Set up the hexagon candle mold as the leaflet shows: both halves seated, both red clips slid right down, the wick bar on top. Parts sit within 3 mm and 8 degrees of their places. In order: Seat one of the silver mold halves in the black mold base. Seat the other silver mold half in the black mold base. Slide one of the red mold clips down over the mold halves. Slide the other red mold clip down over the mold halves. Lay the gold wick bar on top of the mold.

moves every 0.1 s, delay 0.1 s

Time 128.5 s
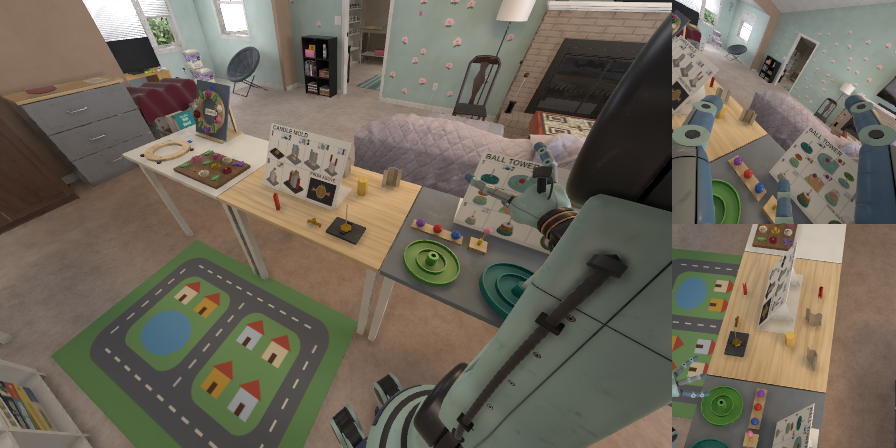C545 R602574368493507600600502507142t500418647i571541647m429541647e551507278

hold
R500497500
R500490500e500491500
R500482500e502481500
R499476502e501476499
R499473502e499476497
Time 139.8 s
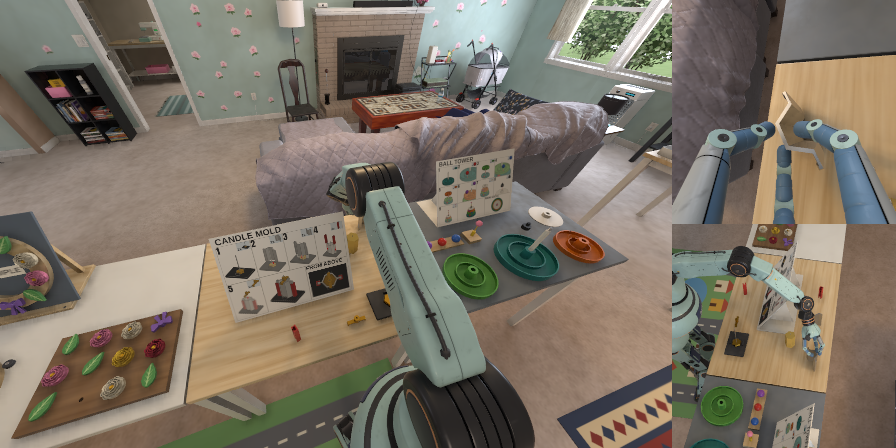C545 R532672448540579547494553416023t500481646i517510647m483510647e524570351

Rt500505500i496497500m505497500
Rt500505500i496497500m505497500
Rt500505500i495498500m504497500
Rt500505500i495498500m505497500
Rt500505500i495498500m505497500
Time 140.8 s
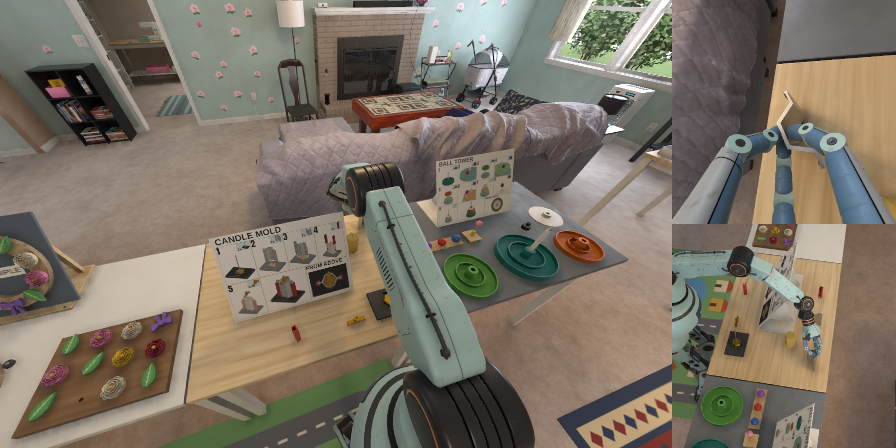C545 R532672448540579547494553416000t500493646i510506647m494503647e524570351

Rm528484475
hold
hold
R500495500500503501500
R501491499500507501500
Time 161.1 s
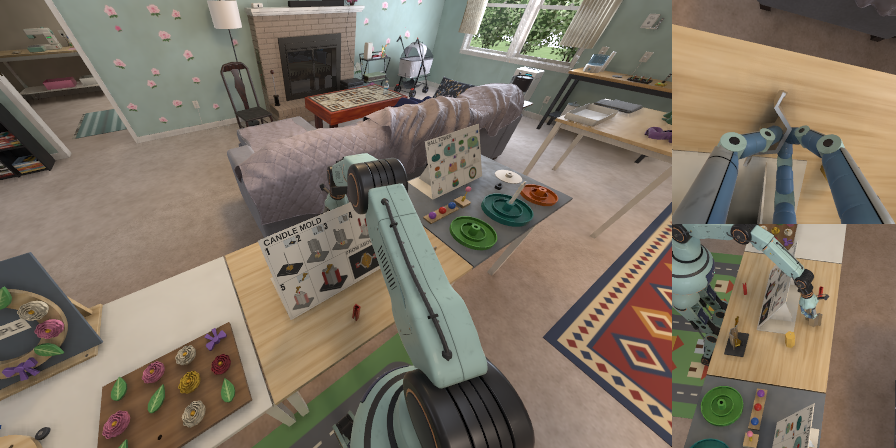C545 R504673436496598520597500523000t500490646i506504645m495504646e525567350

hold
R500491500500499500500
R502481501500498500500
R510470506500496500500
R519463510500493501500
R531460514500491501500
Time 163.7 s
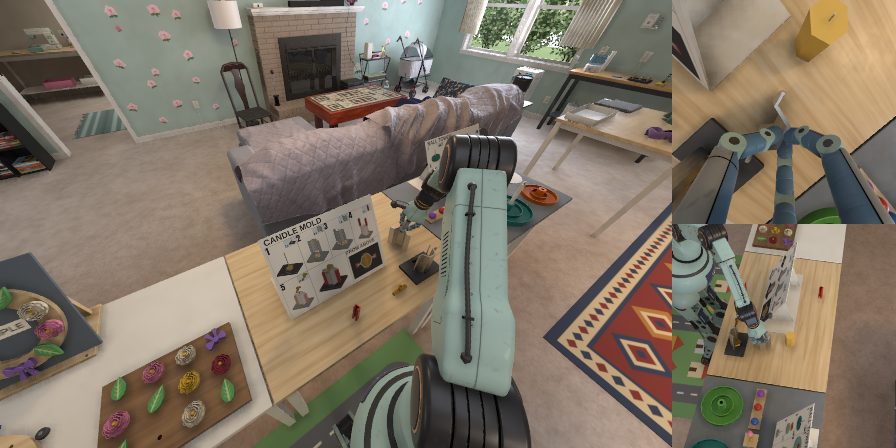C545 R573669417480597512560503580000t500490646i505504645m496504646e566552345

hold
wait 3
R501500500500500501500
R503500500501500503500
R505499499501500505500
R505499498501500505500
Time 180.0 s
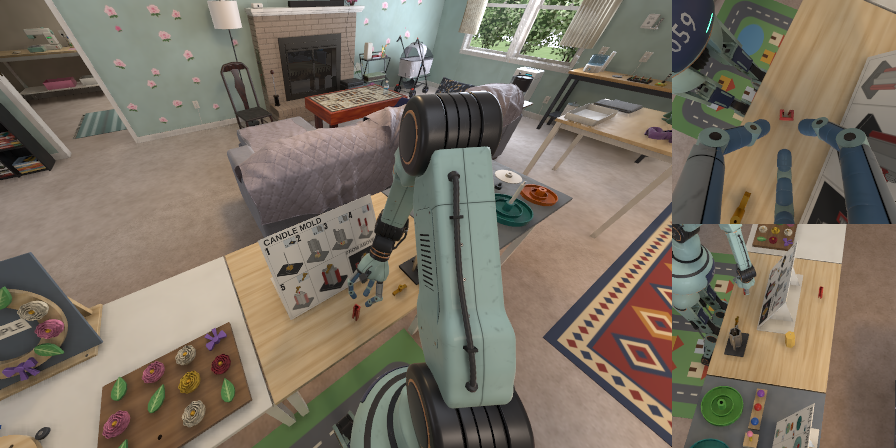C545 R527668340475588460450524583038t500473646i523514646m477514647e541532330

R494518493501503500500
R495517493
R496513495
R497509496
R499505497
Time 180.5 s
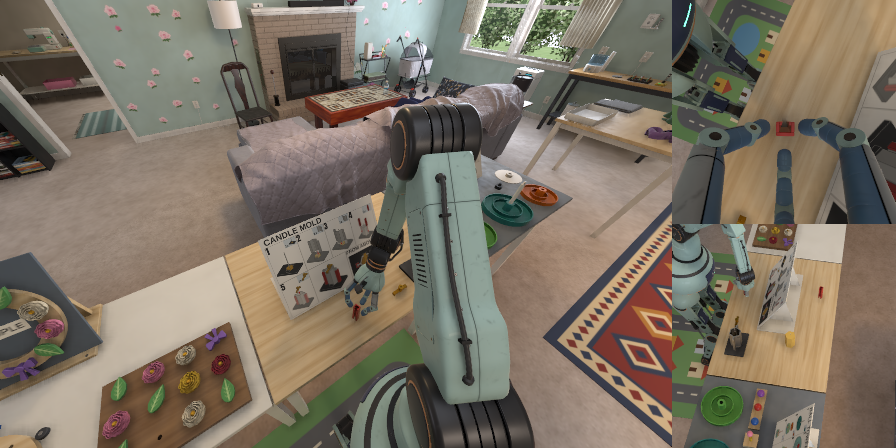C545 R524676337474588461453523585038t500473646i523514646m477514647e540537335

R500502499
hold
R500500500
Rt500505500i495497500m505496500
Rt500511500i490494500m510493500
Rt500511500i490494500m511493500
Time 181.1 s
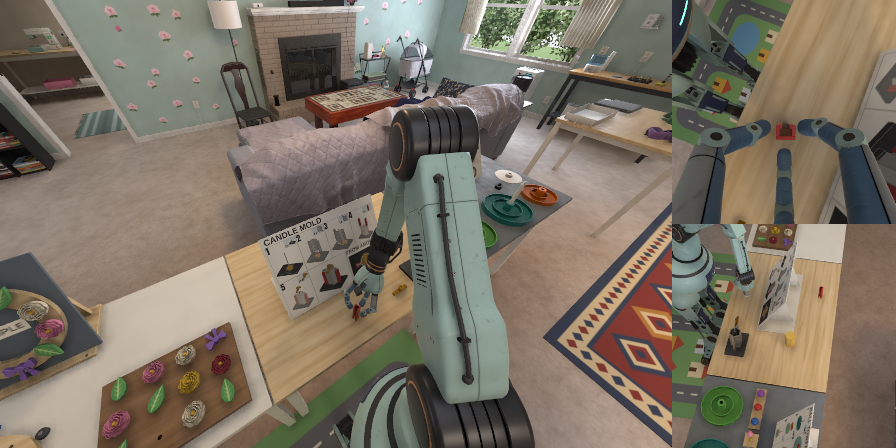C545 R524677337474588461452523585033t500476646i521513647m479512647e539538336

Rt500501500i498499499m503499499
Rt500503498i495497497m505497497
Rt500505497i492495495m506497496
Ri493495497
hold
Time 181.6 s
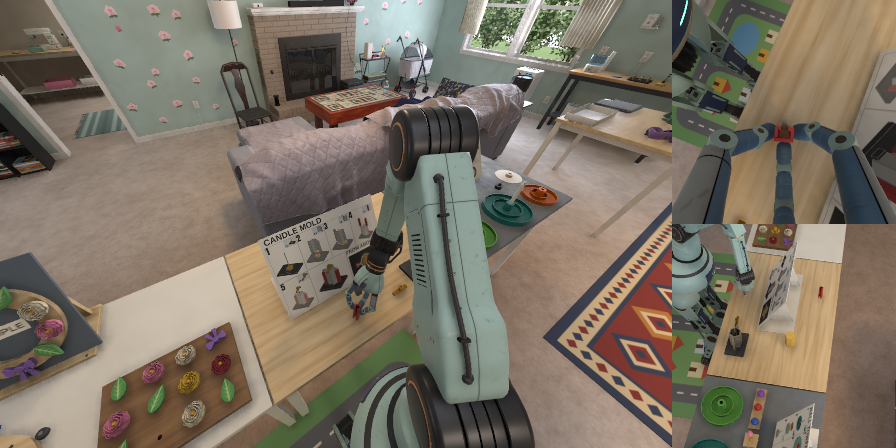C545 R524677337474588461453523585015t500482646i514510645m490506644e539538336

Rt500506498i496494498m502499499
Ri496493498
hold
R500498500
R500489500500499500500
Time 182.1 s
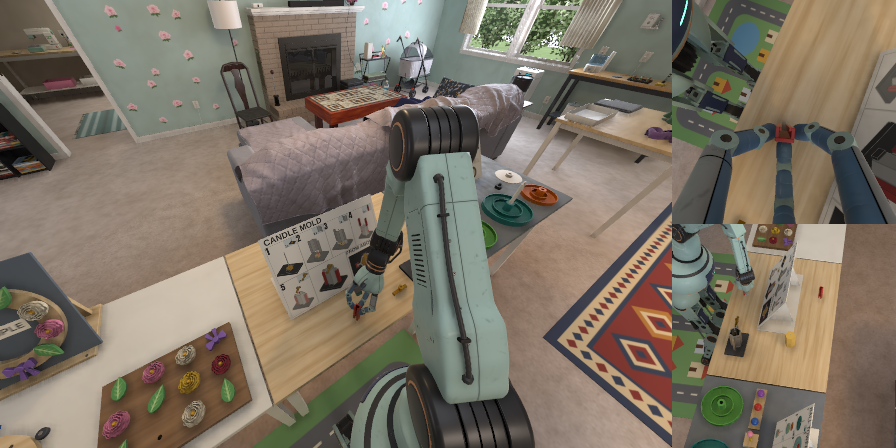C545 R524677337474588461453523585013t500483646i514510646m492505643e539538336

R500477500499497500500
R500461500499494501500
R501448502498491502500
R503443504497488502500i496492497
R505441506497484503500
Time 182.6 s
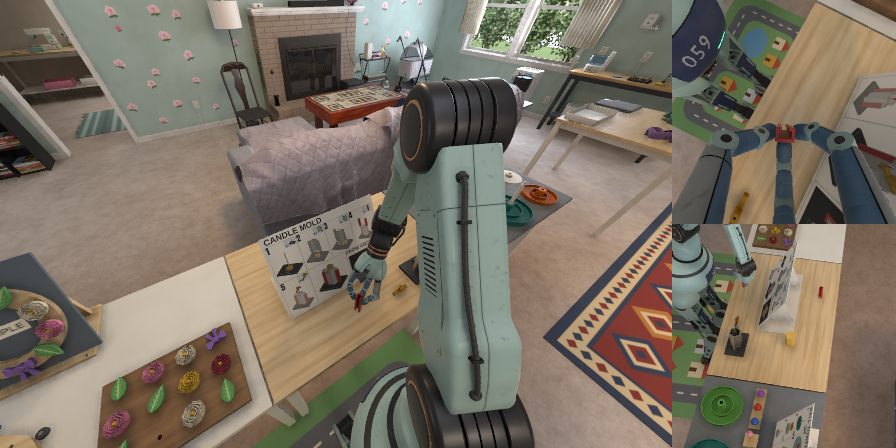C545 R524657337477587457443524579013t500483646i514510646m492505643e540527325

R507442508496481503500
R510444511495479504500
R514450515495475504500
R518455519494471505500
R520465522494469505500
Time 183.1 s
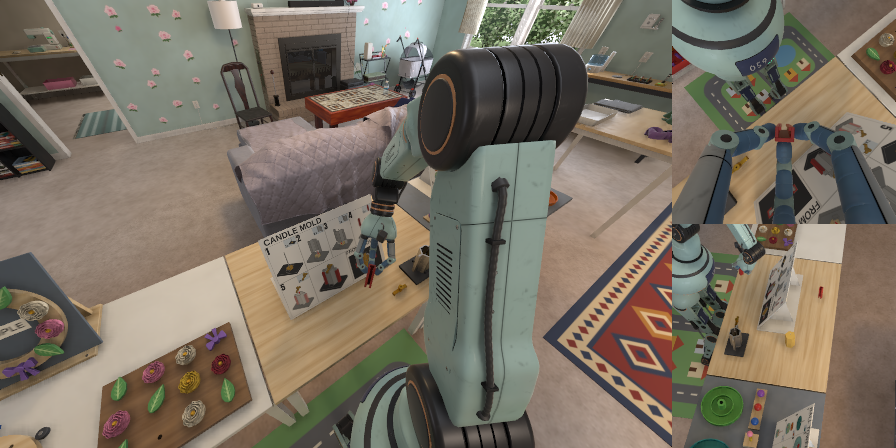C545 R531627344491583445416523548013t500483646i515510646m492505643e541518312

R523475524494468505500
R525486526493466505500
R526496527493465505500
R526504527494466505500
R526510527494466505500
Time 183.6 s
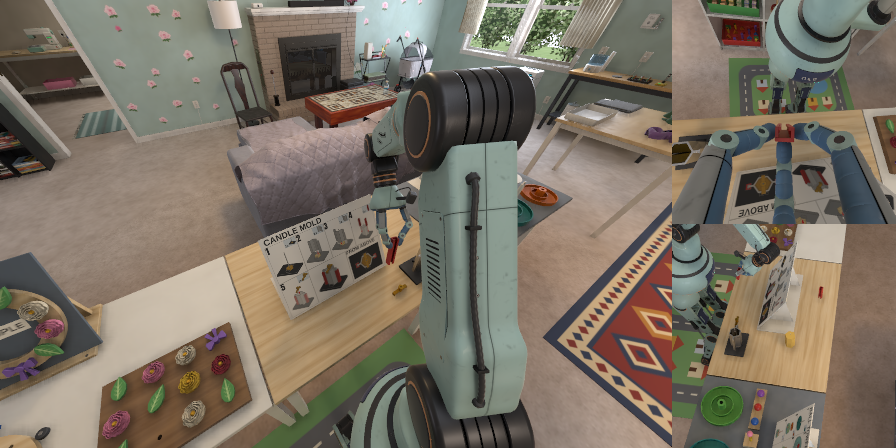C545 R545618357519576438402515488013t500483646i515510646m492505643e540524320

R526516527494465505500
R526521527495466506500
R526524526495466506500
R525525524495466505500
R523527523495466505500
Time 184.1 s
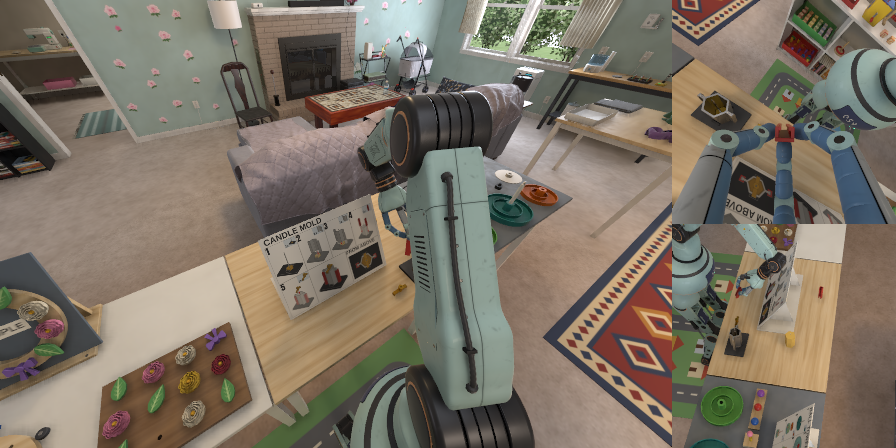C545 R560627372546574450427499431013t500483646i515510646m492505643e538532330

R522528522495465505500
R521528520495465506500i496492497
R518526517495466506500
R514523513496468505500
R509520509497472504500
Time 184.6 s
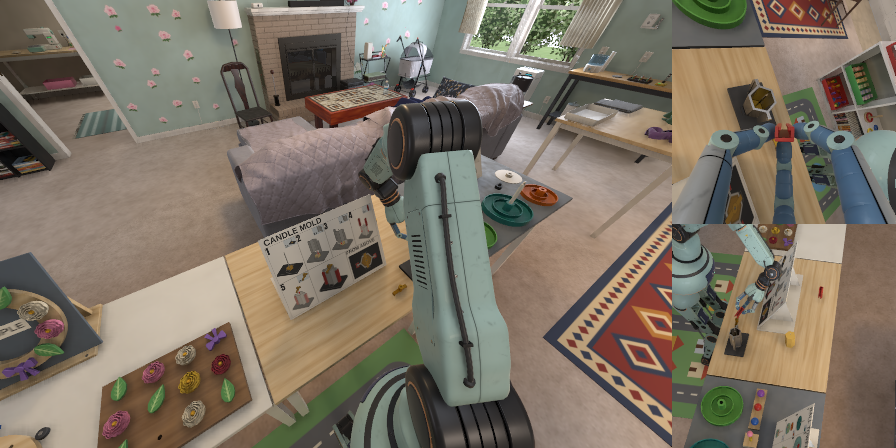C545 R572643384562576479487483402013t500483646i515509646m492505643e538535333

R505515505497479504500
R502510502498487503500
R500505500500493501500
R500502500
hold
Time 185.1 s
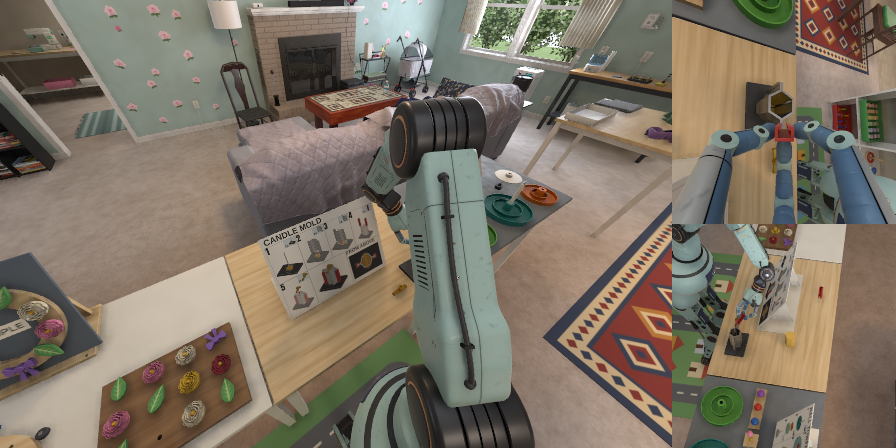C545 R574648386562578491510480403013t500483646i515509646m492505643e539534332

hold
hold
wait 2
R500502501498501501500
R500504502497501502500
R500506503497500502500
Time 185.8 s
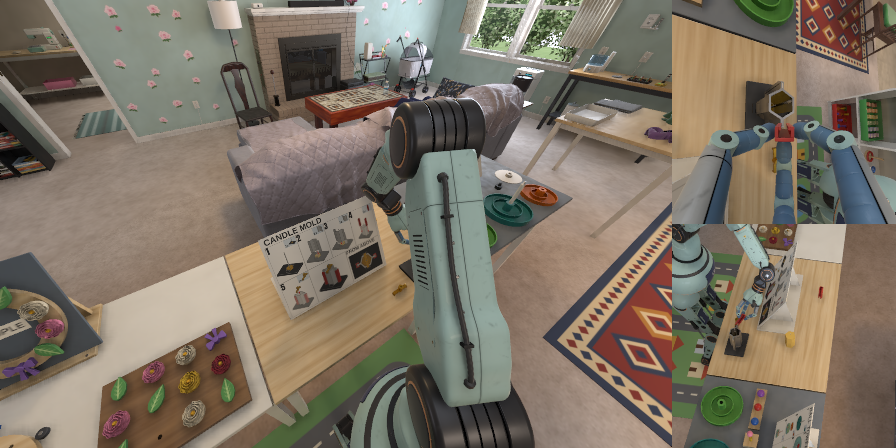C545 R574648386561578489510479403013t500483646i515509646m492505643e539535333

R500507502498500501500
R501505500
hold
R502500498
R503500496502500501500
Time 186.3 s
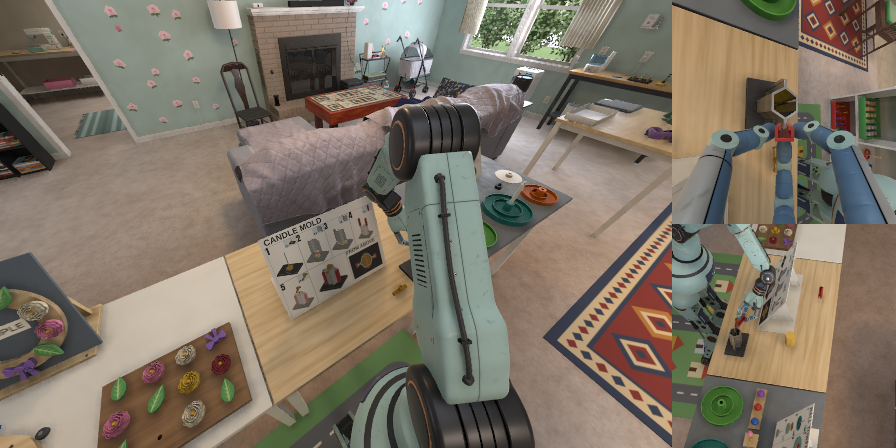C545 R574651386560579487510477403013t500483646i515509646m492505643e539537335

R503499495505500504500
R504498494508500505500
R505497493510500506500
R505498492512500508500
R505499491514500509500
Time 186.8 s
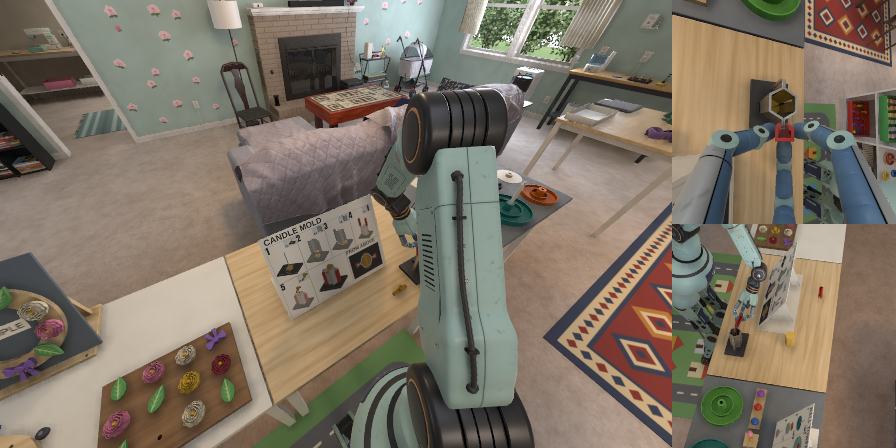C545 R576650384553585498512491401013t500483646i515509646m492505643e542531329

R505499491514501509500
R505500492513501508500
R505501493511500507500
R503502494508500505500
R502503496506500504500
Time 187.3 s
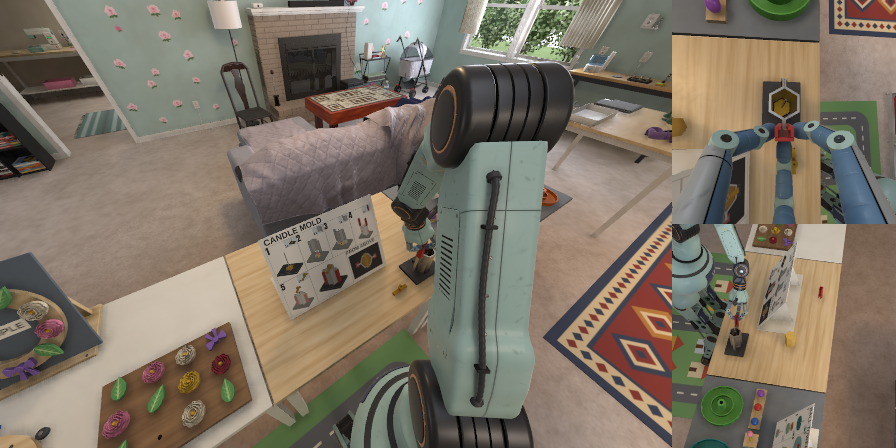C545 R578651380540590519510516402013t500483646i515509647m492505643e547522319

hold
hold
hold
R499508499
R499516499501501500500
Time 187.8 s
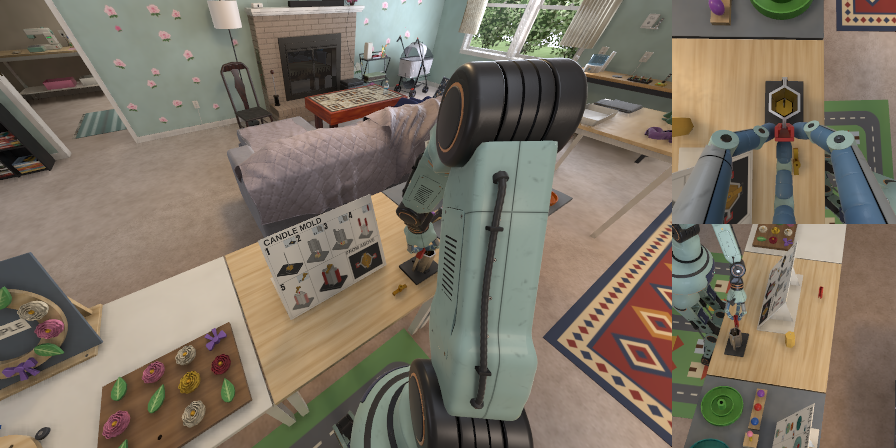C545 R578652379537590522510520403013t500483646i516509647m492505643e548522318

R499524500
R500529500
R500531500
R499529500
R499524500
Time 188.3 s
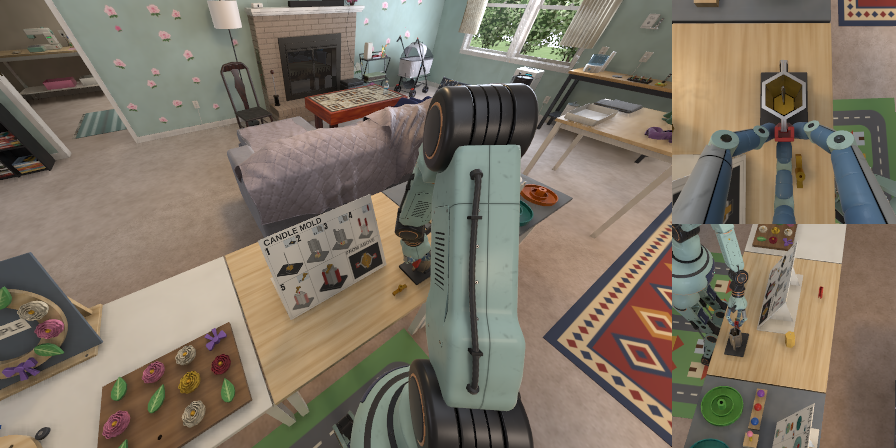C545 R578666379538590523509521403013t500483646i516509647m492505643e548529328

R500519499
R500513499
R500508500
R500504500
hold
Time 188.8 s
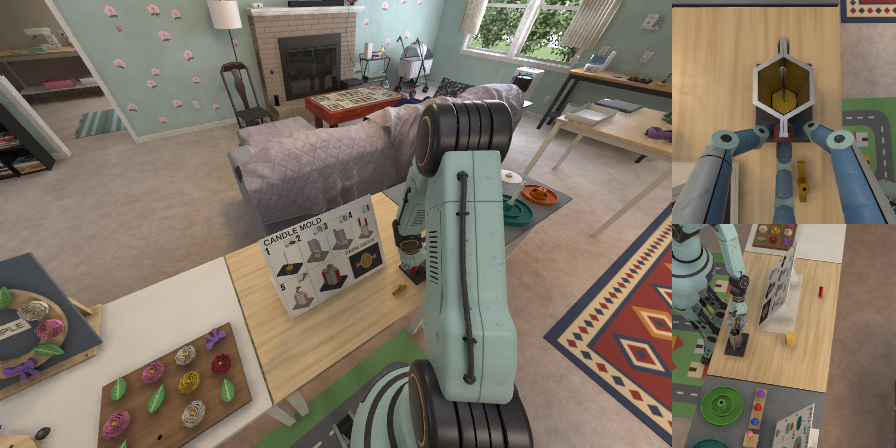C545 R578674379538590523509521403013t500483646i516509646m492505643e549536334

hold
R500500500
hold
hold
hold
R500500500
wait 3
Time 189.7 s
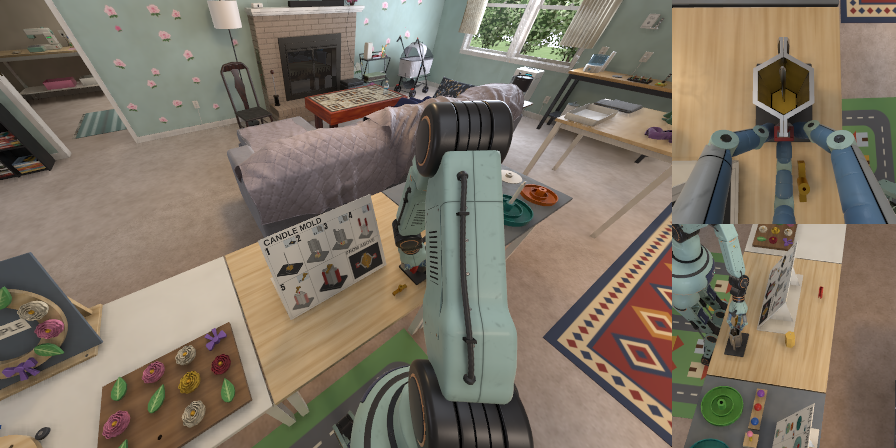C545 R578674379538590523509521403014t500483646i516508647m492505643e549536334

Rt499505498
Rt500502499i497497498
Rt500499500i501500500
Rt500498500i502501500m498501500
Rt500496500i503502500m496502500
hold
Rt500498500m496502501
Rm494503502
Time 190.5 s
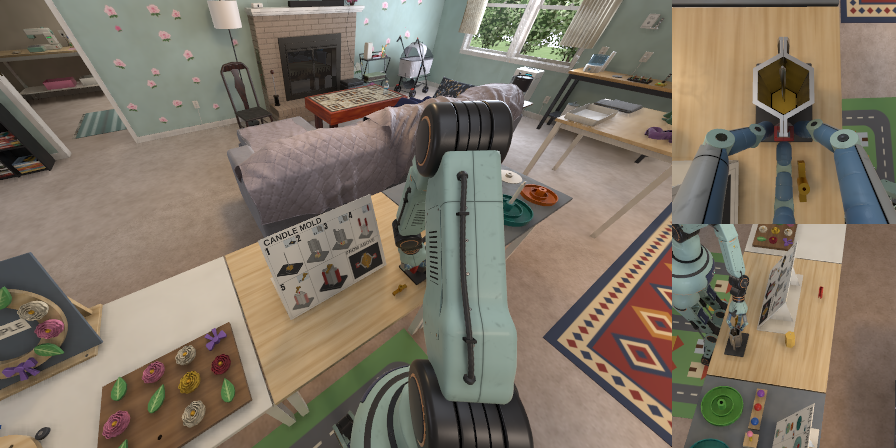C545 R578674379537590523509521403021t500478646i519511647m489506643e549536334

Rm494504503
Rm494503503
Rm496502502
Rm497502501
hold
hold
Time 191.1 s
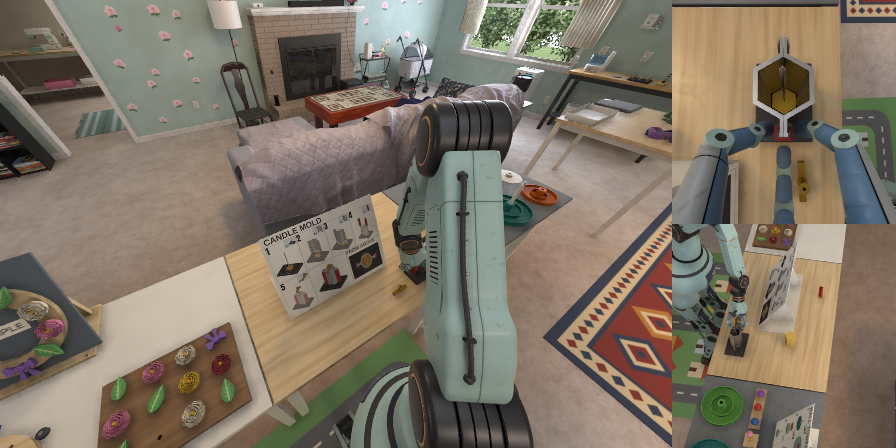C545 R578674379537590523509521403028t500478646i519511647m481511646e549536334

R500494500
R500485500
R498474499503502500500
R495466499507503498500t500498500i501501500m499501500
R484461499508503497500t500495500i504503500m496502500
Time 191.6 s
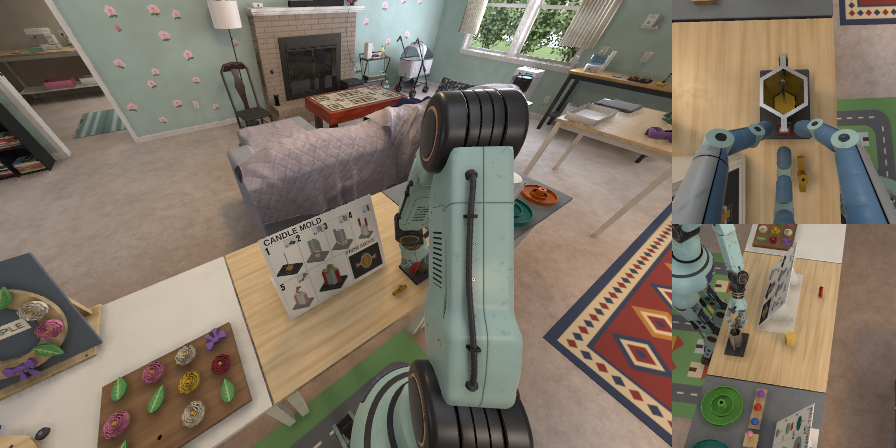C545 R577666379538589526508525403029t500478646i519511647m481511646e548531329

R470458500507503497500
R461459502506503498500
R455461503506502499500
R452465505506500501500
R452468507506500502500
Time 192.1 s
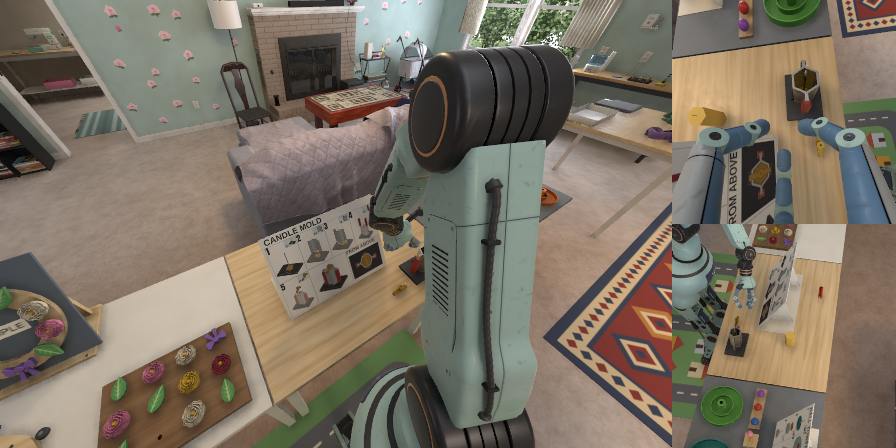C545 R559643380543583536505538407038t500473646i523514647m477513646e539518312

R451470508505501503500
R450472510504501504500
R449473512504501506500
R448474513503502507500
R448477513502503507500
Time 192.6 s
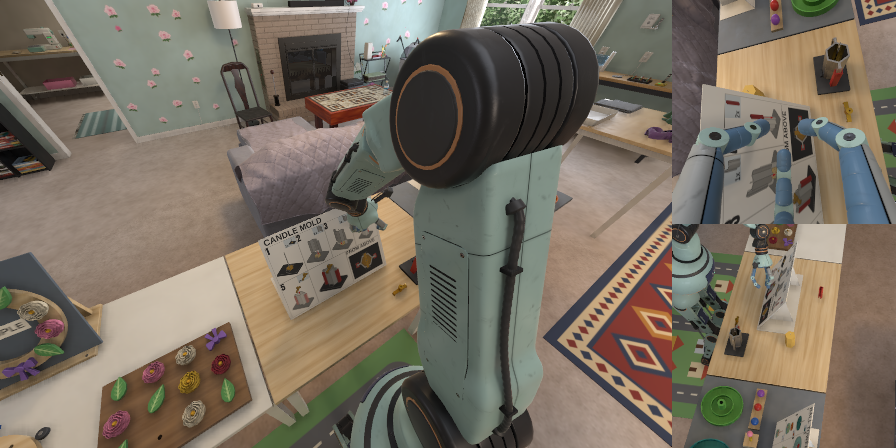C545 R528626386537583543499546411038t500473646i523514647m477513646e531514300

R447479515501503508500
R447482517500503509500
R446484519500504510500
R446489520498505511500
R446494522496505512500
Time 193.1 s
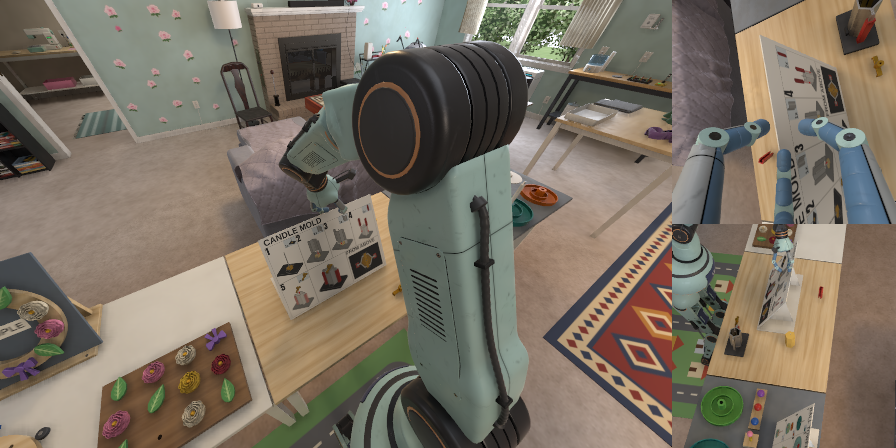C545 R500617394527587541486545412038t500473646i523514647m477513646e525517303

R448501524495505512500
R449507525494506512500
R451517526492506512500
R456527527491506512500
R464537526490505511500
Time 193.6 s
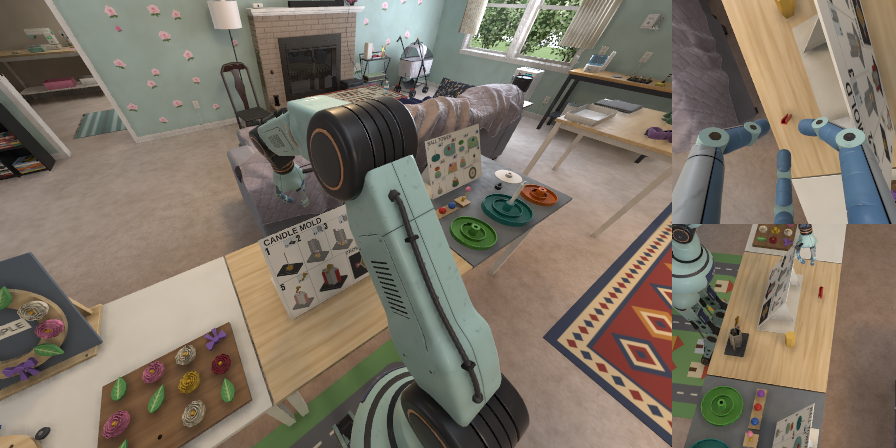C545 R469623407510597524465526410038t500473646i523514647m477513646e510536323

R472546524490505510500
R480552520490504509500
R486556516491504507500
R492554512492503505500
R497549508494502504500
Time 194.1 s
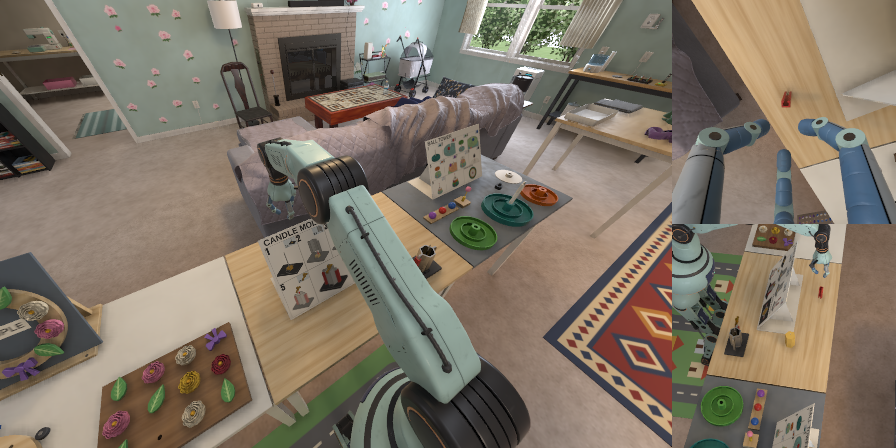C545 R458648415499600506457505410038t500473646i523514647m477513646e504560338

R499539505495502503500
R500526503497502502500
R501515501
R501506500500500501500
hold
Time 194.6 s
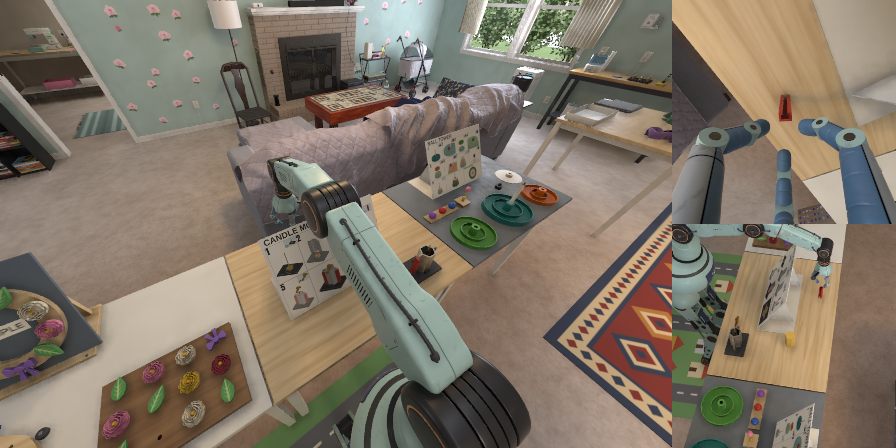C545 R457663416495600500454497411038t500473646i523514647m477513646e503577344

hold
hold
R500505500500499500500
R501511500500498500500
R501517499500496500500
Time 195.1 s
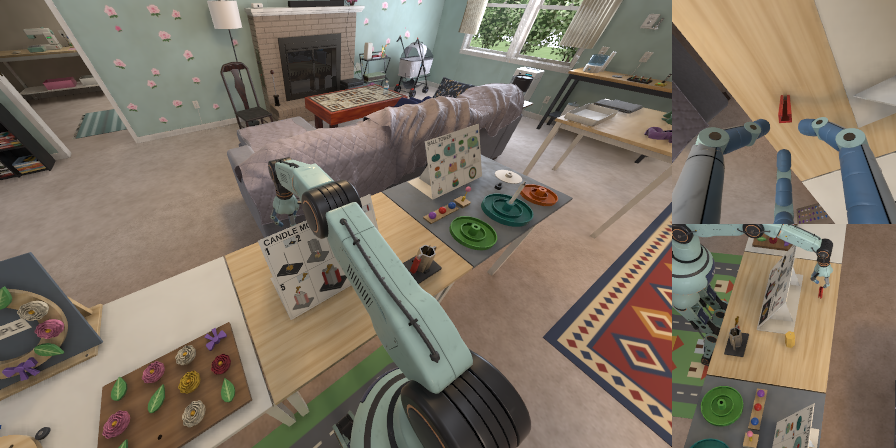C545 R457665416494600500455497411038t500473646i523514647m477513646e503577344

R500521499500495500500
R499520500
R499517500500499500500
R500511500
R500507500
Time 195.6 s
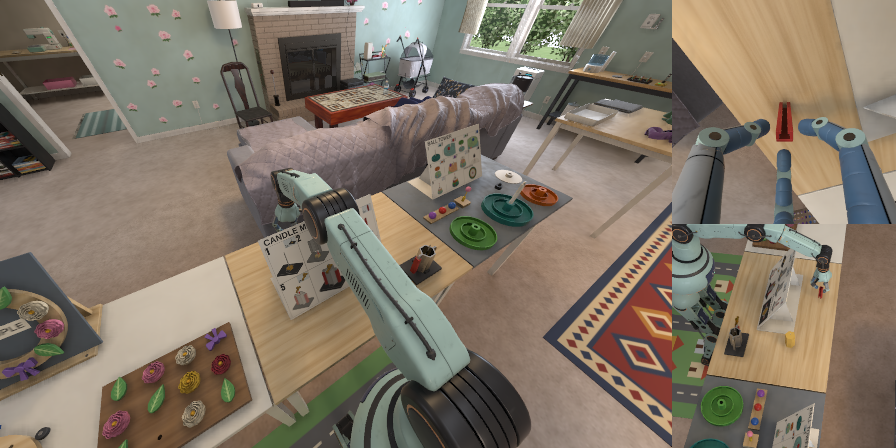C545 R457675416495600499460497408038t500473646i523514647m477513646e502583345

hold
hold
R500500500t500505500i495497500m505497500
Rt500511500i490494500m510494500
Rt500511500i490494500m510494500
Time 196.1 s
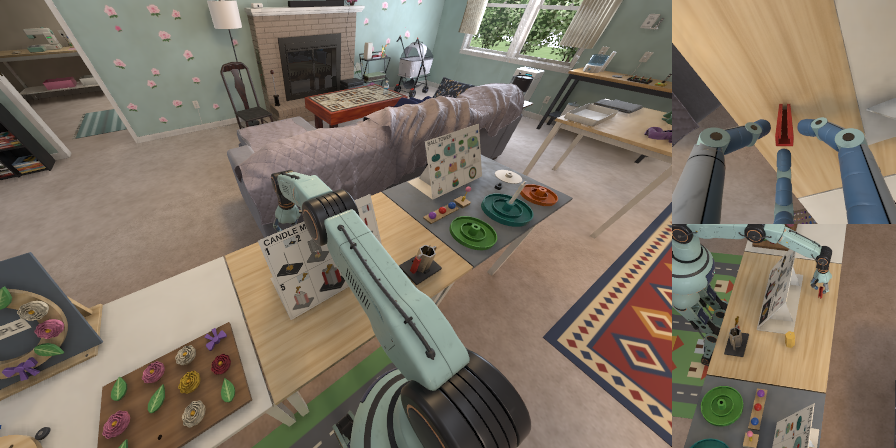C545 R457676416494600499460497408033t500476646i521513647m479512647e502584345

Rt500501500i498498499m502499499
Rt500503498i494496497m505497497
Rt500506497i492494495m507496496
Ri493495496m507496497
Ri494495497
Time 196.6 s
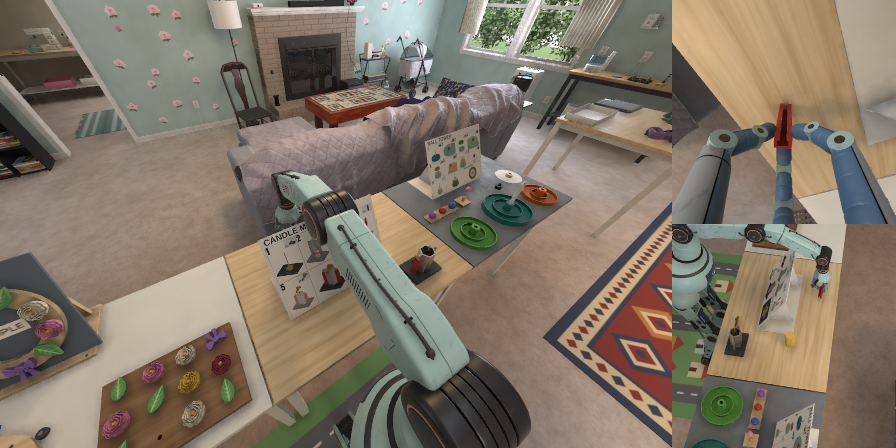C545 R457676416494600499460497408015t500482646i514510646m490506643e502584345

Ri495494497
hold
hold
R501492501500501500500i496493498
R503483503500504501500
R511473510499511503500
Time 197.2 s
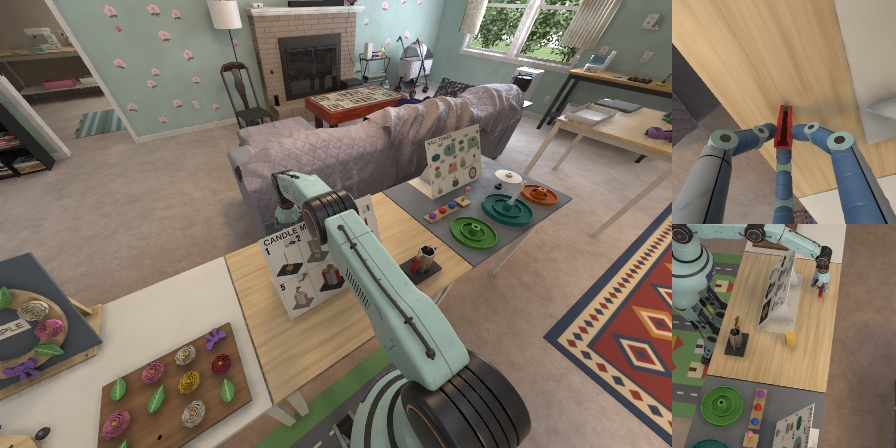C545 R457675416494600499459497409014t500482646i514510646m491505643e502584345

R521467518498517504500
R532467524498519505500
R538470526498520505500
R542473526498520505500i495492497m501499500
R545476525498520505500
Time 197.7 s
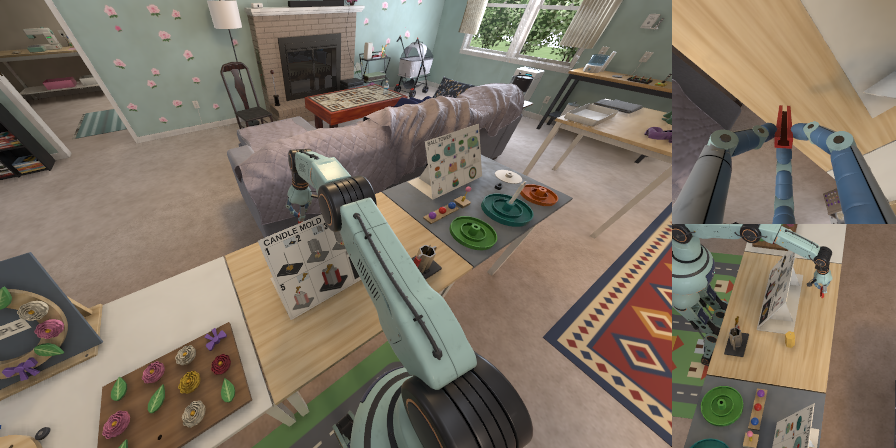C545 R470658426487599500434491425014t500482646i514509646m491505643e512577349

R549478524498520505500
R551480521498519505500
R552482518498519505500
R552483516498520504500
R553485513498520504500
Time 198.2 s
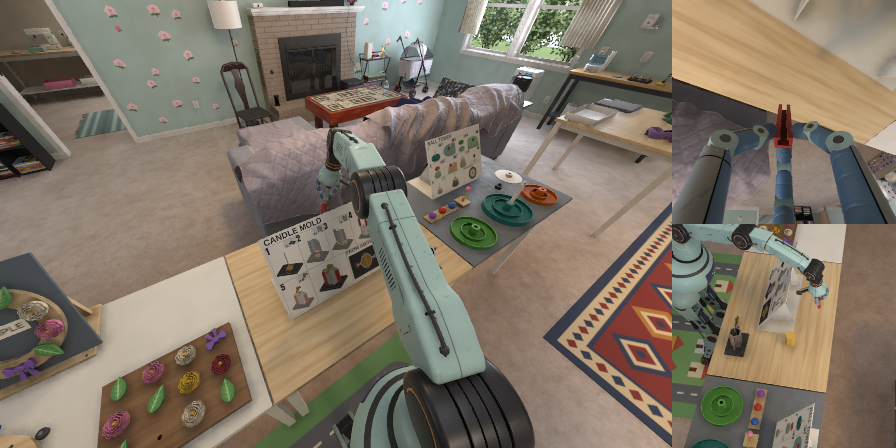C545 R499646440477597503411480459014t500482646i515509647m491505644e532572353

R555487510498520505500
R557488506499520505500
R556488503499520505500
R556489500498521505500
R556492497498521505500
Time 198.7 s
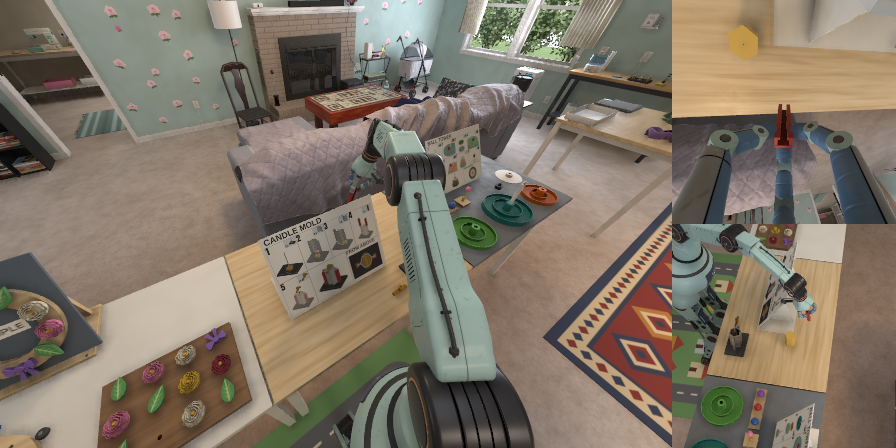C545 R526639444471595510404472492014t500482646i515509647m491505644e545564352

R556493492498521505500
R556493489498522505500i496492496m500499499
R554495485498522505500
R553497480498522505500
R550498476498521505500
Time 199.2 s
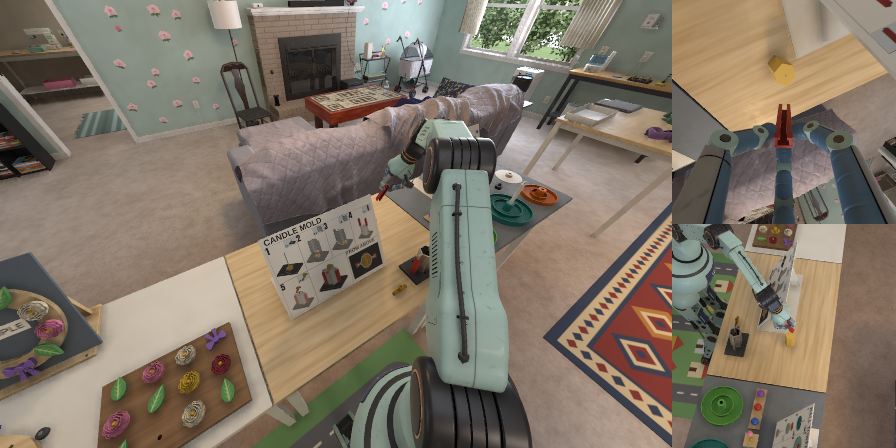C545 R557635440468593519413463532014t500482646i515508646m491505643e561553346

R549499472498521505500
R547500468498522505500
R544502464497522505500
R540503460497521505500
R537505457498521505500
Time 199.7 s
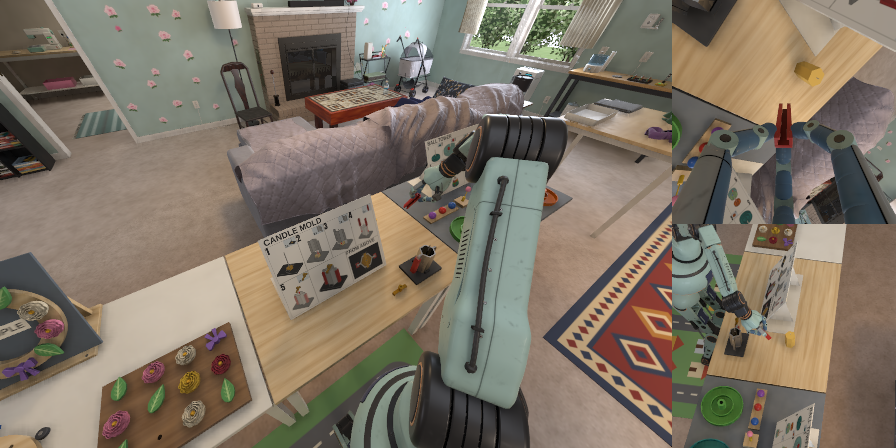C545 R586635422469590530441457568015t500482646i516508646m491505643e573537331

R532507454498521504500i494494497m501500500
R529509451497521505500
R523510451497521505500
R519513451498521505500
R512515457498519504500
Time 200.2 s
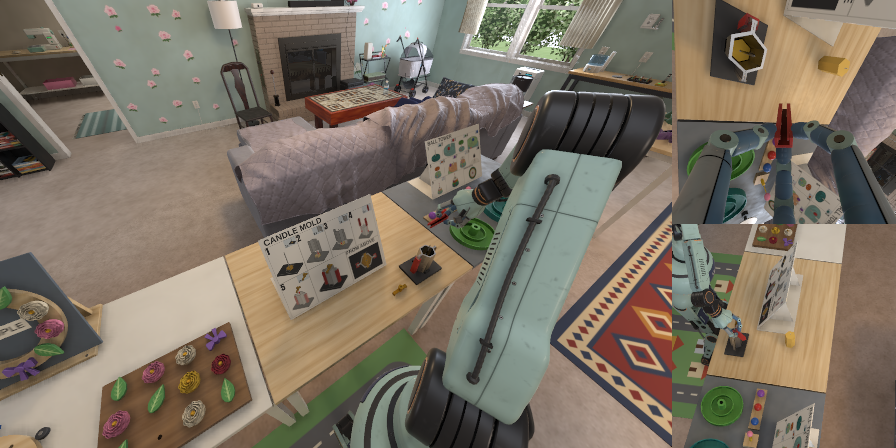C545 R601639399474589538474455586015t500482646i516509646m491505643e577528320

R507516467498516503500
R503513480498511503500
R501510491498507502500
R500506497
R500502499499501500500
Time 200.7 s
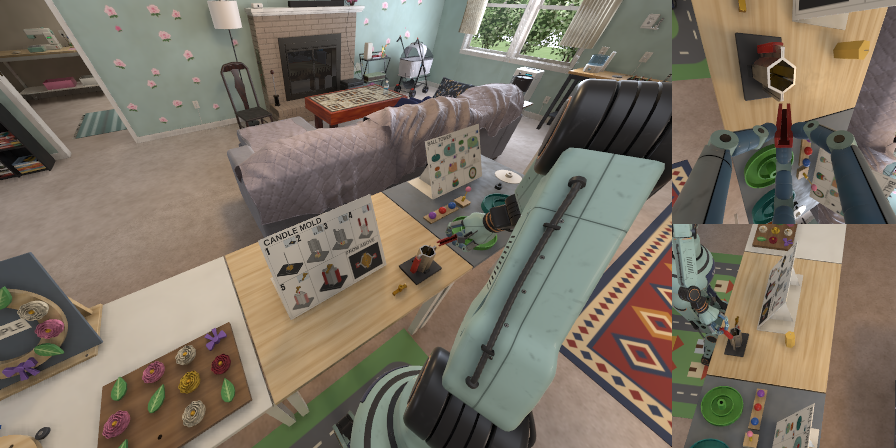C545 R605646384479588542500457590015t500482646i515509646m491505643e578525315

R500500500
hold
hold
hold
hold
R498502500500501500500
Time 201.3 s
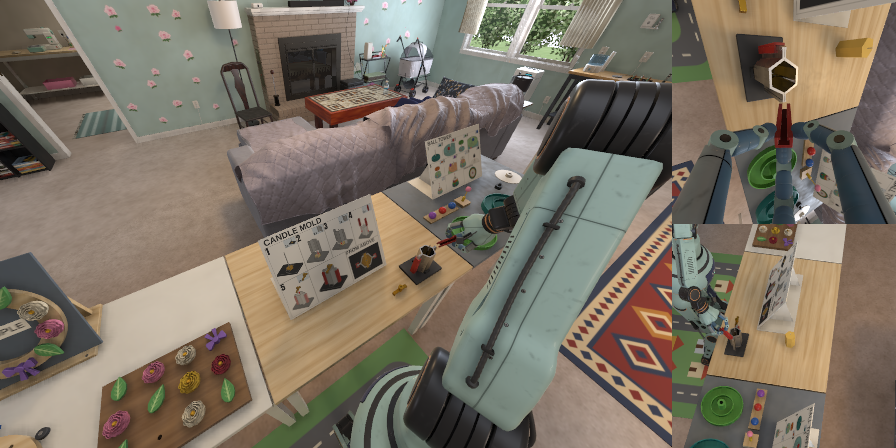C545 R605646384479589542501458591015t500482646i515509646m491505643e578525315

R496505501t500506497i495494497m501498499
R496507501499502499500
R496508500
R497505500
R499502501
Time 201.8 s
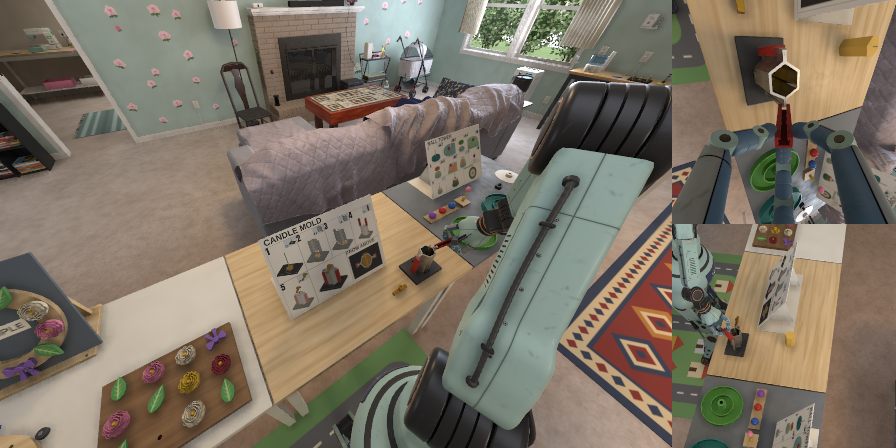C545 R603649384481589541503459591014t500482646i516509646m491504643e578526316

R499500503499500499500
R497499505498500498500
R496499506496500497500
R495498507493500496500
R494498508489500494500
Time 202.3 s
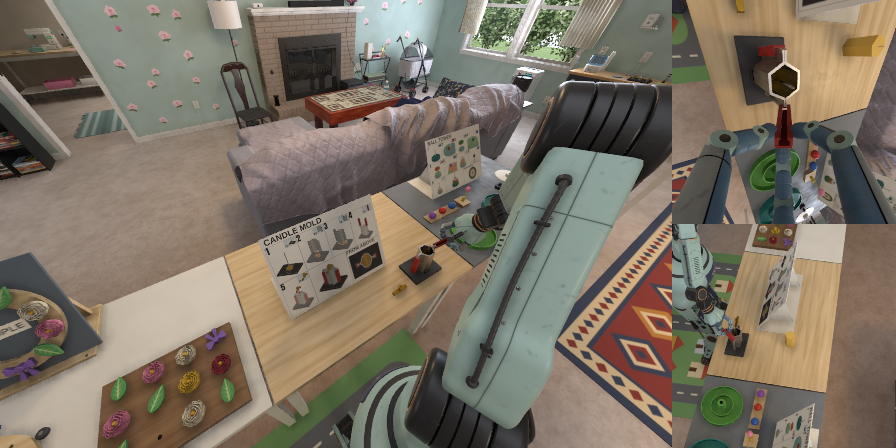C545 R602649386484592537501463593014t500482646i515509646m491504643e576526318

R493499510487500492500
R493500511487500492500
R493502511487500492500
R493504510487500492500
R494505509488500492500
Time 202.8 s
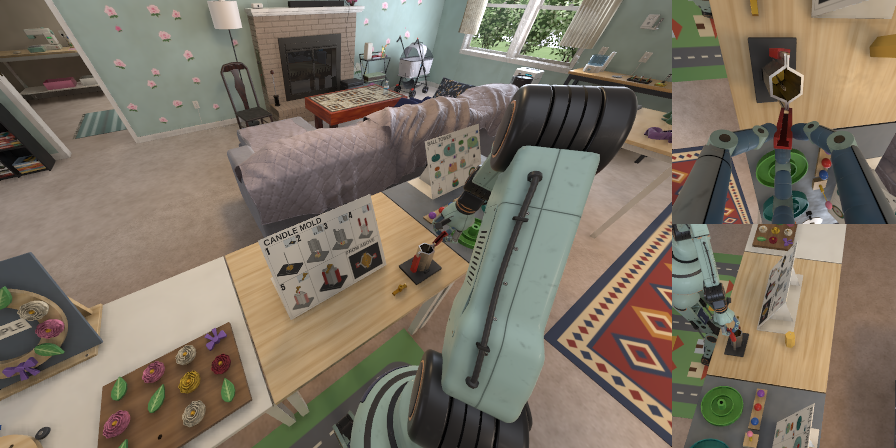C545 R599649391499599514497486599014t500482646i514509646m491504643e569528323

R496505507491500494500t500505498m501501500
R497505503494500496500
R499503501
R500502500
hold
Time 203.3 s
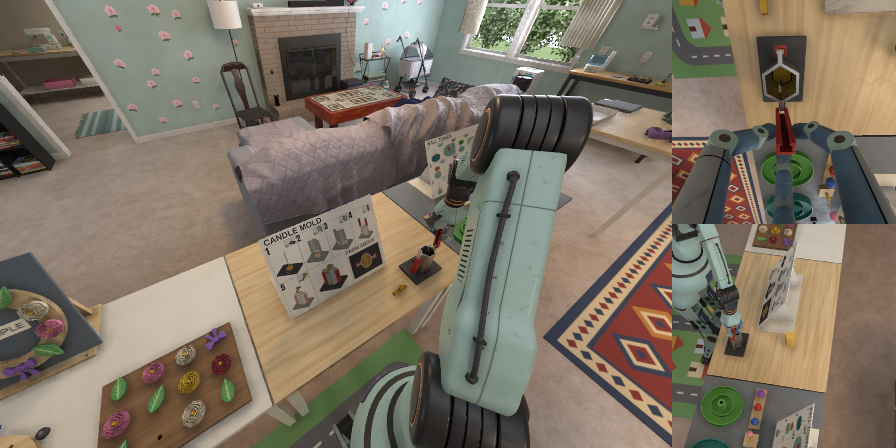C545 R598650393507600502497498600013t500483645i515509646m492504643e566532329

hold
R501495499504500504500
R501489497509500508500
R503491494516499513500
R506496492522498517500
R510500489524499518500
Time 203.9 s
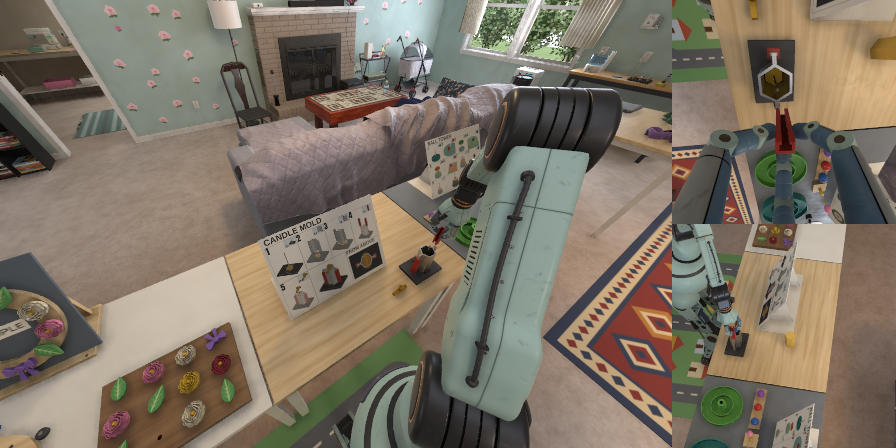C545 R598647392496599515497484599014t500482646i515509646m492505643e569528323

R513503487522499516500
R513503487514499509500
R511503488506500503500
R507504491
R504503494
